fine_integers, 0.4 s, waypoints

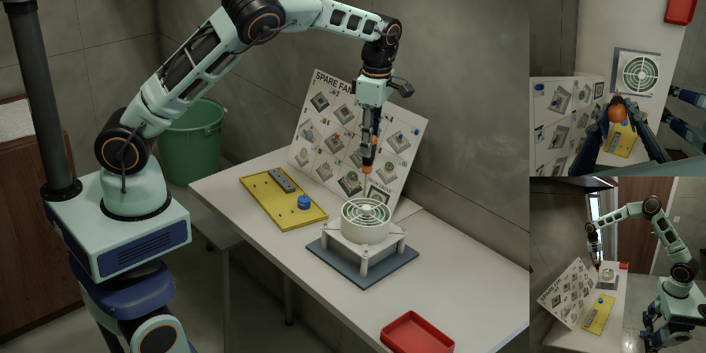R 569 -154 255, 0 0 -100, -91 -41 0, 31. Base. Camera -381 -992 955, 51 67 -54, 80 -61 0
56902,-15389,25456,26346,-17066,-10,3098,0,0,0

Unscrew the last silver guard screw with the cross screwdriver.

56901,-15523,25513,30968,-5186,-91,0,-24,13,-1
